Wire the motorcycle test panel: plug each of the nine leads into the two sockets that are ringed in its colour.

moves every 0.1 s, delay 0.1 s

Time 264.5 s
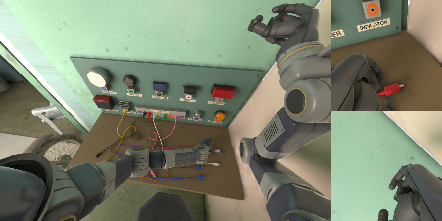C550 R557516338450491586585477547024t516520606i516574607m507544574r490540566l479539560e579603289 L575688327551586495484503401015t517476607i518435608m506456574r490460566l478461560e472620286

L499504500t500496500i500505500
Lt500497500i500505500
Lt500497501i501505500
Lt500496500i501505500
Lt500496500i501505500
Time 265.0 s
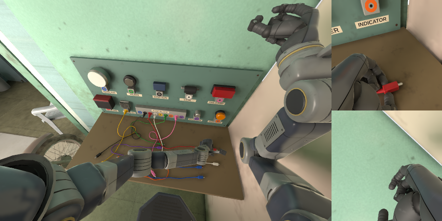C550 R557516338450491586585477547024t516520606i516574607m507544574r490540566l479539560e579603289 L576690327551586494484503401006t518470606i518442608m507456574r490460566l478461560e474620286

Lt499500500i500501500
Lt500487495i502512493m500500499r500500499l500500499
Lt502476486i505521483m500500497r500500497l501500497
Lt504469479i507527476
Lm500500497r500500497
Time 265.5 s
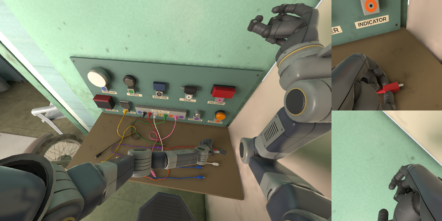C550 R557516338450491586585477547024t516520606i516574607m507544574r490540566l479539560e579603289 L576690327551586494484503401002t518468606i519444609m507456573r490460565l478461559e474620286

Lt503470478i507528475m500500497r500500497l501500498
Lt503470477m500500497l501500498
Lm500500497r500500497l500500498
L498500499i507529474m500500497r500499497l500500498
L498499500
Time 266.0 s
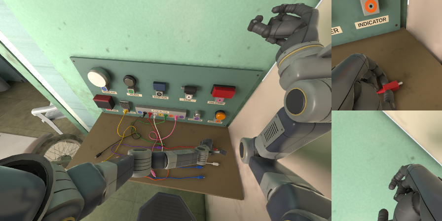C550 R557516338450491586585477547024t516520606i516574607m507544574r490540566l479539560e579603289 L576690327551586494484503401001t519466607i519443609m507456568r490460560l479461555e474620286

L497494501m500500497r500499498l500499498
L496486501500499500500t502475481i506527477m500500497r500499498l500499498
L491479503500498500500t502479485i506525482r500499497l500499498e486502505
L483474508501495500500t501482488i505521485m500500497l500499498e480504505
L474472513501493500500t500486492i503517489m500499498l500499498e475507501
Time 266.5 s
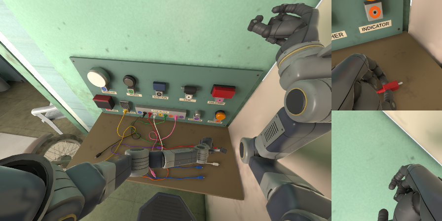C550 R557516338450491586585477547024t516520606i516574607m507544574r490540566l479539560e579603289 L574685328551586495486503401001t519466607i519443609m507456564r490459557l478460552e470621287

L466472517501491500500t501483489i505520486r499499499e472509496
L460472519501490500500t501480486i505522483m500499500r499498500l500499500e471509493
L458472518501489500500t502477484i506524481e472509490
L456473517501489500500t502474481i506526478e475509486
L455475516501489500500t503472479i507528475e477509484
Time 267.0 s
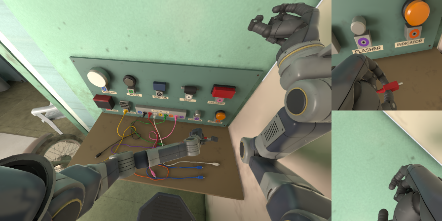C550 R557516338450491586585477547024t516520606i516574607m507544574r490540566l479539560e579603289 L556669337551586506503505400002t519466607i518443609m507455562r490457555l478458551e455625284

L454476515501489500500t503471477i508529473e480508482
L453477513501489500500e483508481
L453478513501489500500
L452479512500490500500
L451480511500490501500
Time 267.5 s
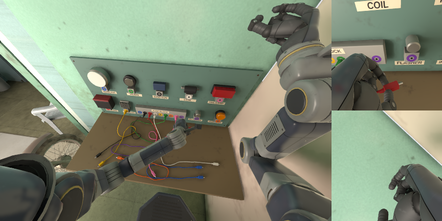C550 R557516338450491586585477547024t516520606i516574607m507544574r490540566l479539560e579603289 L531656346549586517523506403002t519466607i518443609m507455562r490457556l478458551e445630273

L450482510501489501500
L450483509501489501500
L450484508501489500500
L449485508501489500500
L449487507500489501500t502474481i507528476
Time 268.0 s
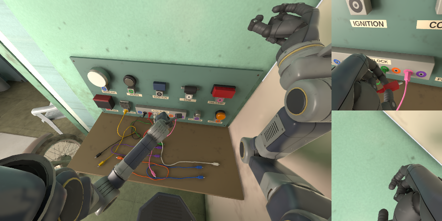C550 R557516338450491586585477547024t516520606i516574607m507544574r490540566l479539560e579603289 L504646352544586527542507410001t519465607i518443609m507455562r490457556l478458551e442633260

L448489507500490501500t501478484i506526479
L448490507500489500500t500482488i505522484r500499499l500500499
L448491506501489500500t500486491i504519487m500499499
L448493505501489501500t500487491i504518488
L447494505500489501500m499500500l501500500
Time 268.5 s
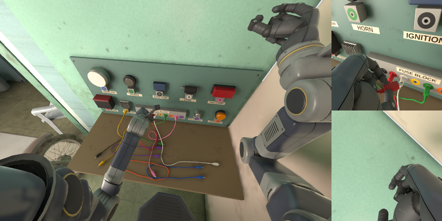C550 R557516338450491586585477547024t516520606i516574607m507544574r490540566l479539560e579603289 L476640357537586536559508420002t519466607i518443609m507455562r490456555l477458550e444634251

L447496505500488500500
L447498504500488500500
L447499504500488501500e495499502
L446501503500488501500e493499503
L446503502500488501500
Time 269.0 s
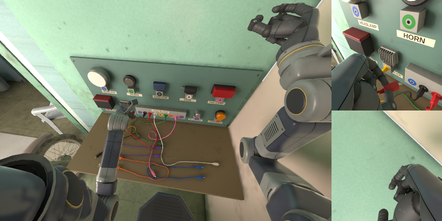C550 R557516338450491586585477547024t516520606i516574607m507544574r490540566l479539560e579603289 L446639360528586543575508435002t519467607i518443609m506455562r490456555l478458550e444634251

L448504502501488500500t500486492m501500501r500501501l500500501
L448506501501487500500
L447508500500487500500
L448509499500486501500
L449511497500486501500
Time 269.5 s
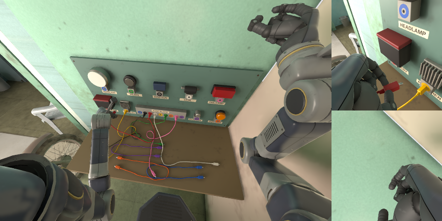C550 R557516338450491586585477547024t516520606i516574607m507544574r490540566l479539560e579603289 L417642362517586549588508454002t519467607i518444609m507455563r490457556l478458551e442634253

L451513497500486500500t500484490i504518487
L457517499500487500500t500485491i504517488
L467522505500489500500
L480527513500492501500t500482489i504519486
L492531522500496501500t501479487i505522483e485495515
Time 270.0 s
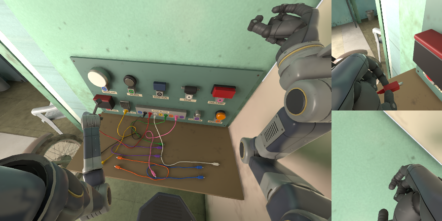C550 R557516338450491586585477547024t516520606i516574607m507544574r490540566l479539560e579603289 L392651362505586551597508476002t519467607i518444609m507455563r490457556l478458551e438633257

L500530526t502477484i506524480
L503524525500499500500t502474482i506526478
L505515521t503472479i507528474
L504507514t503471478i508529473
L503502507t502472479i507528474
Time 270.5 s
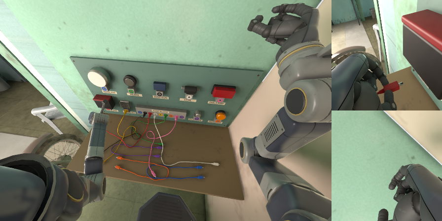C550 R557516338450491586585477547024t516520606i516574607m507544574r490540566l479539560e579603289 L391665375503586551598509480002t519466607i519444609m507455563r490457556l478458551e431630266

Lt501476483i506525479m500500499r500499499l500500499
Lt500480487i505522483m500499497r500499498l500499498
Lt500484490i504519486
L500499499t500486491i504517488m500500499l501500500
Lm500501501r500500501
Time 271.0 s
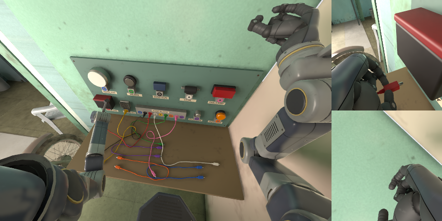C550 R557516338450491586585477547024t516520606i516574607m507544574r490540566l479539560e579603289 L391666377503586551598509480002t519466607i519444609m507454560r490456554l477457549e431629268

hold
hold
L501499498
hold
hold
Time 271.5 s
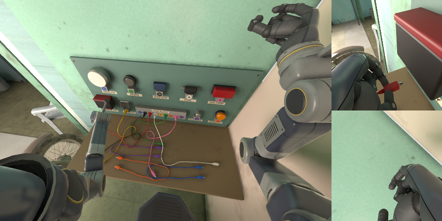C550 R557516338450491586585477547024t516520606i516574607m507544574r490540566l479539560e579603289 L392666377503586551598509480002t519467607i518444609m507455561r490456555l478458550e431629268

hold
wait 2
L501498505
L501498511499499500500
L502497516498499501500
L503498517498499501500
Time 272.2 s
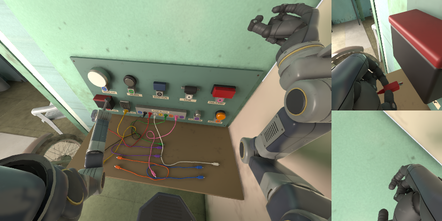C550 R557516338450491586585477547024t516520606i516574607m507544574r490540566l479539560e579603289 L392666381502586550598509481002t519467607i518444609m507455561r490456555l478458550e430628270

L502498514499499500500
L502498509500498500500
L502498505500496500500
L502498503501495500500
Lt501482490i505520486m500500501l500501501
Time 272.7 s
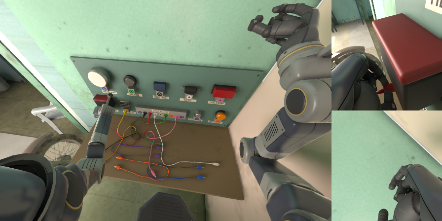C550 R557516338450491586585477547024t516520606i516574607m507544574r490540566l479539560e579603289 L392666386499587549599509486002t518467607i518444609m507455561r490456555l478458550e428625278

L501499502500499500500t502480487i505522482
Lt503477485i506524480
Lt504474482i507526477
Lt504472480i507528474
Lt504471478i507529472
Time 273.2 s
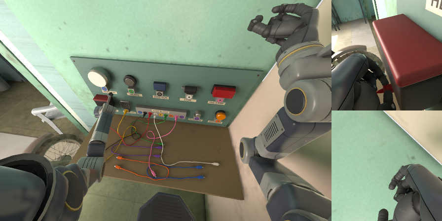C550 R557516338450491586585477547024t516520606i516574607m507544574r490540566l479539560e579603289 L392666387498587549599509488002t517467607i518443609m507455562r490456555l478459551e428624280

L502499502501497500500
L502499503501494500500
L503498505501492500500
L504498506501491500500
L503498509501493500500t506473480i508531471
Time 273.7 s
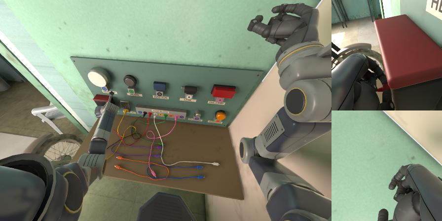C550 R557516338450491586585477547024t516520606i516574607m507544574r490540566l479539560e579603290 L393666388494587549600509498001t515464606i519442610m507455562r490456555l478459551e429623283

L502498510501496500500
L502497511
L501498509
Lt507474480i508531473
hold
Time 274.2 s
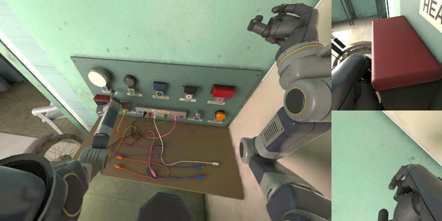C550 R557516338450490586585477547024t516520606i516574607m507544574r490540566l479539560e579603290 L393666390491587549600508504001t514464605i518441610m507455562r490456555l478459551e429621288

L500498506
L500498504
L500498503
hold
hold
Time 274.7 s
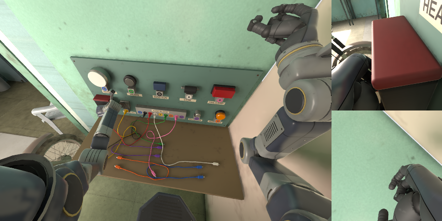C550 R557516338450491586585477547024t516520606i516574607m507544574r490540566l479539560e579603290 L393666390491586549600508503001t514464605i518441610m507455562r490456555l478459551e430621287

L500500499500500500500
hold
L500500500
hold
L500499499
hold
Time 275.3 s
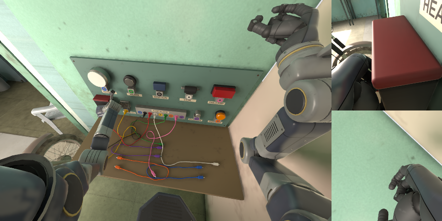C550 R557516338450491586585477547024t516520606i516574607m507544574r490540566l479539560e579603289 L393666389491586549600509504001t514464605i518441610m507455562r490456555l478459551e430621286

hold
hold
Lt507474482i507530475
Lt503487492i503517490
Lt500501500i500501500
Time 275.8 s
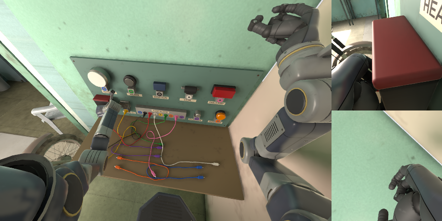C550 R557516338450491586585477547024t516520606i516574607m507544574r490540566l479539560e579603289 L393666389491586549600508503001t514464606i519441610m507455562r490456555l478459551e430622285

Lt500502500i500498500
Lt499503500i499496500
Lt500504500i500496499
Lt501508501i499491499m500501503r500502502l501501502
Lt501514502i498486498m500502507r500501504l500501503
Lt501512502i498489498m500501508r500502504l501503504
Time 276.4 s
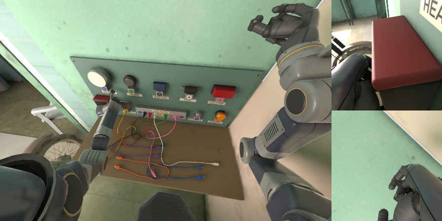C550 R557516338450491586585477547024t516520606i516574607m507544574r490540566l479539560e579603289 L393666389491586549600508503011t514471606i518434609m507456564r490457557l478459552e430622285

Lt501507501m500501507r500503504l501501505
Lt502502499m500500505r500503504
Lr500501504l501500503
Lm499500502r500500502l500500502
L500498499t501501499r500500502l500500502
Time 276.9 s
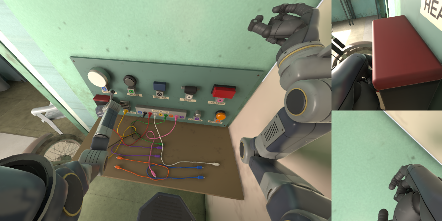C550 R557516338450491586585477547024t516520606i516574607m507544574r490540566l479539560e579603289 L393666389491586549600508503024t516480606i516425607m507457573r490460563l479461558e430622285

L499497500m500500501r500500502
L498495496t501501500
L497493490
L496490482r500499501
L496487475
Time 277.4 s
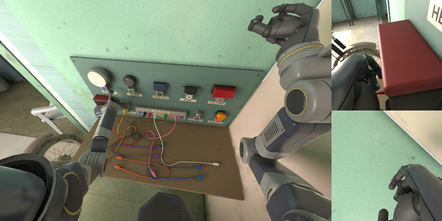C550 R557516338450491586585477547024t516520606i516574607m507544574r490540566l479539560e579603289 L392664386491586550600509503025t517481606i516425607m506457574r490460565l478461559e430622283

L491483471t500499500
L486481470
L478481471t499499500
L470481473
L462484477
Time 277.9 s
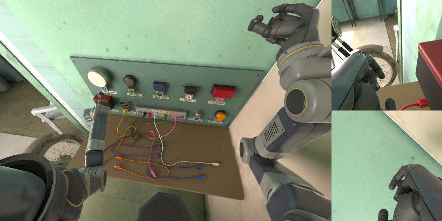C550 R557516338450491586585477547024t516520606i516574607m507544574r490540566l479539560e579603289 L384654372491586549600508503024t517481606i516425607m506457574r490460566l478461559e431628272

L457487481
L458489485
L462491488e485495499
L470494491
L480496494
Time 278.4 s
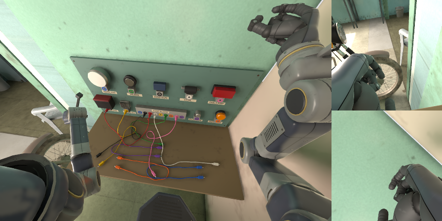C550 R557516338450491586585477547024t516520606i516574607m507544574r490540566l479539560e579603289 L363649363491587549600508503024t516480606i516425607m506457574r490460566l478461559e426628268

L490497497
L497498498
hold
hold
hold
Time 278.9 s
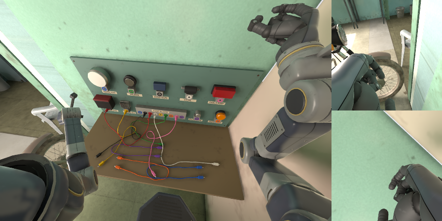C550 R557516338450491586585477547024t516520606i516574607m507544574r490540566l479539560e579603289 L358648362491587549600508503024t516480606i516425607m506457574r490460566l478461559e424627269

hold
hold
L501499499
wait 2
L501499499 B500501500
B500509500
B499523500
B499537499
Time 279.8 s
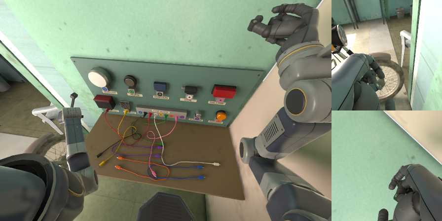C550 R557517338450490586585477547024t516520606i516574607m507544574r490540566l479539560e579603289 L358647362491586549600509504024t516480606i516425607m506457574r490460566l478461559e423627269

B499546499
B498549500
B498546501
B499538500
B499525500
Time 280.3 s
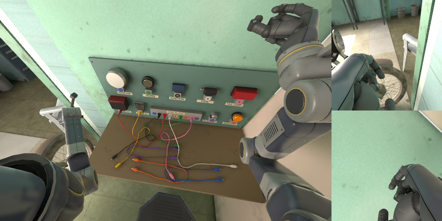C550 R557516338450491586585476547024t516520606i516574607m507544574r490540566l479539560e584603289 L360649362492587549600508504024t516480606i516425607m506457574r490460566l478461559e428627268

B499510500
hold
hold
hold
L496501499500500500500
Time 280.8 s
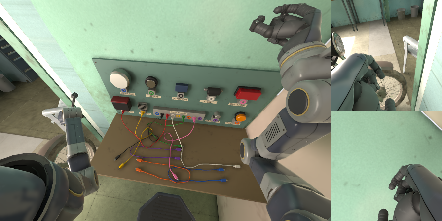C550 R558517338450490586585477547024t516520606i516574607m507544574r490540566l479539560e578603289 L359647363491586549600509503024t516480606i516425607m506457574r490460566l478461559e423627269

L495502499
hold
hold
hold
hold
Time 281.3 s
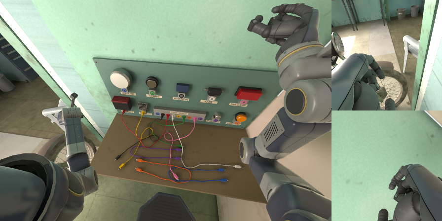C550 R557516338450491586585477547024t516520606i516574607m507544574r490540566l479539560e580603289 L359648362491587549600509503024t516480606i516425607m506457574r490460566l478461559e424627269

R500504497500497498500
R496510496499494495500
R493519494498490492500
R491527492498486488500
R489534490497482485500
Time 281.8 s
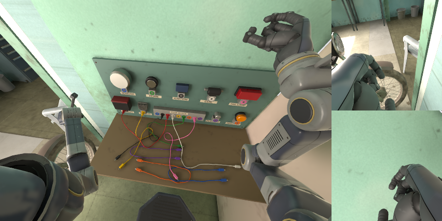C550 R554523336440498580577470557024t516520606i516574607m507544574r490540566l479539560e581608284 L359648362491587549600509503024t516480606i516425607m506457574r490460566l478461559e424627269

R487538489496479483500
R486540489496477482500
R486541489497477482500
R485541489497477482500
R485541489497477481500
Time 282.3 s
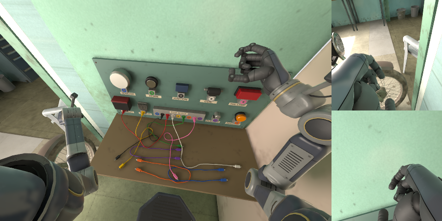C550 R545545330418525551537456582024t516520606i516574607m507544574r490540566l479539560e584620266 L359648362491586549600509503024t516480606i516425607m506457574r490460566l478461559e424627269

R485540489496477481500
R485540489496477481500
R485541489497478481500e506498498
R485541489497478482500
R485540489496478482500
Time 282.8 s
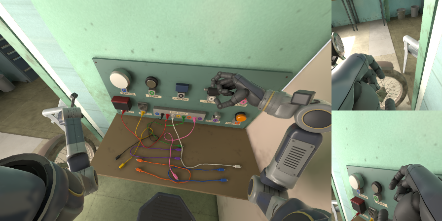C550 R537569324418556513484458589024t516520606i516574607m507544574r490540566l479539560e585622261 L359648362491587549600509503024t516480606i516425607m506457574r490460566l478461559e424627269

R485540489496478481500
R485542489497477482500
R484543489497477483500
R484544489498477485500
R484546488499476487500
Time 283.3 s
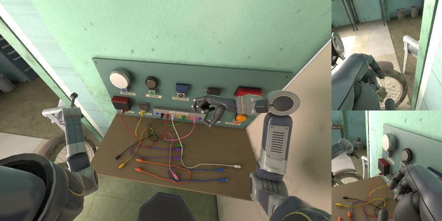C550 R529593317443579478437476574024t516520606i516574607m507544574r490540566l479539560e586621263 L359648362491586549600509503024t516480606i516425607m506457574r490460566l478461559e424627269

R483548487499475490500
R483549486500475493500e493503500
R483550486501475495500e493503499
R484549486501475496500
R484550486500475497500
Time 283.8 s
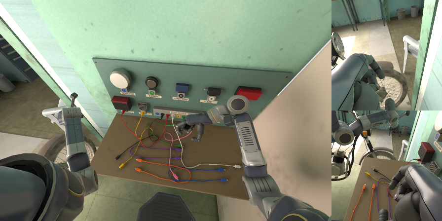C550 R521620309472586457408488536024t516520606i516574607m507544574r490540566l479539560e582622264 L359648362491586549600509503024t516480606i516425607m506457574r490460566l478461559e424627269

R484550486500475498500
R485550486501474498500
R485550486501474498500
R486550486501475498500
R487550486501475498500
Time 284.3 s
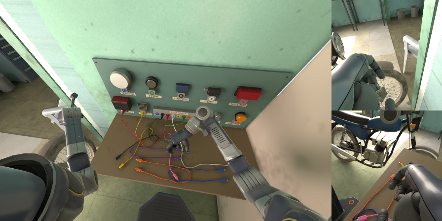C550 R513648302499586449401492489024t516520606i516574607m507544574r490540566l479539560e576623267 L359648362491587549600509503024t516480606i516425607m506457574r490460566l478461559e424627269

R489550485501475498500
R491550485500475498500e481491521
R493545486500478498500e480491519
R496538488501482499500
R498528491501487500500
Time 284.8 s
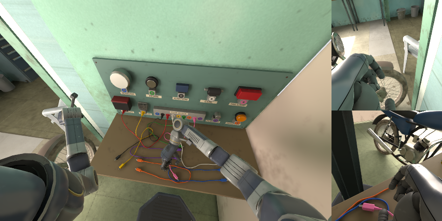C550 R509675295525585454415496447024t516520606i516574607m507544574r490540566l479539560e566619277 L359648362491587549600509503024t516480606i516425607m506457574r490460566l478461559e424627269

R500517494501491500500
R501507496
R501502498
R501500499500500500500
hold
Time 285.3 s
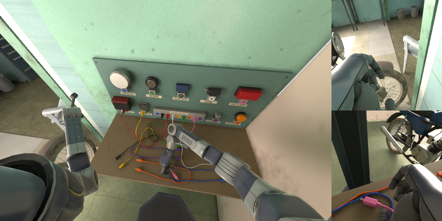C550 R509681293530586458422497438024t516520606i516574607m507544574r490540566l479539560e561618280 L359648362491586549600509503024t516480606i516425607m506457574r490460566l478461559e424627269

hold
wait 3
R502499499
hold
hold
R501500498
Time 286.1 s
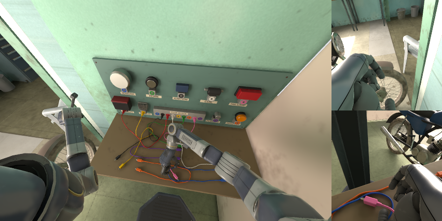C550 R509681293530586458422497437024t516520606i516574607m507544574r490540566l479539560e561618280 L359648362491586549600509503024t516480606i516425607m506457574r490460566l478461559e424627269

hold
R502502497t500504500i500495500
R504505494
R507509490
R509512488t501503500i501495500
R508513489
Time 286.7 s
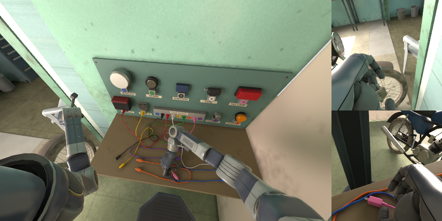C550 R511684290530586458422497438018t517523606i517569607m507544574r490540566l479539560e562620278 L359648362491587549600509503024t516480606i516425607m506457574r490460566l478461559e424627269

R505512493t501502500i501495500
R502510497t500502500i500495500
R501507498t500503500
R501504499t500504500i500495500
Rt500504500i500495500
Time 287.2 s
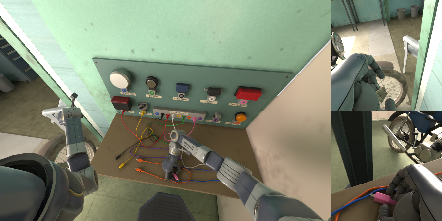C550 R513690288530586458422497438011t518527606i518562608m507544574r490540566l479539560e562621275 L359648362491587549600509503024t516480606i516425607m506457574r490460566l478461559e424627269

Rt499504500
Rt499504500i500495500
Rt500504500i501495500
Rt500504500i501495500
Rt500505498i501494497
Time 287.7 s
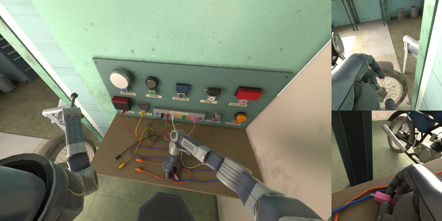C550 R513690288530586458422497438003t518532606i518557608m507544574r490540566l479539560e562621276 L359648362491586549600509503024t516480606i516425607m506457574r490460566l478461559e424627269

Rt501517491i503484489m500500497r500500497l500501498
Rt503527481i506475479l501500497
Rt504530478i507473476m500500497l501501497
Rm500500497r500500497l501501497
Ri507472476m500500497
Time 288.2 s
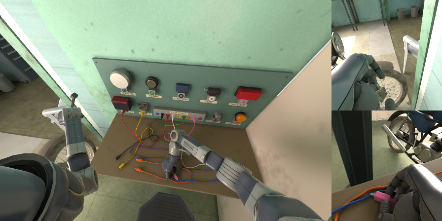C550 R513690288530586458422497438001t518534606i519557608m507544571r490540563l479540557e562621276 L359648362491586549600509503024t516480606i516425607m506457574r490460566l478461559e424627269

Rt504530477i507471475m500500497r500500497l500500498
R501500498m500500497r500500497l500500498
R501498498
R501493498500501499500m500500497r500501497l500501498
R501485498501502499500t503528478i507471476m500500497l500501498
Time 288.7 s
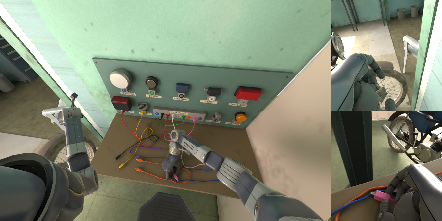C550 R513689288530586458422497438001t519535607i519558609m507544566r491540559l479540553e562621275 L359648362491587549600509503024t516480606i516425607m506457574r490460566l478461559e424627269

R501477500501506500500t502525482i506474480r499501497
R502469501500512500500t502521486i505477484m500500497l500501498e518503489
R503463502499518500500t501517489i504481487r499501498
R503459502499523500500t501516490i504482489m500501498
R504457503500527500500t501519488i504480486m500502499r500502499
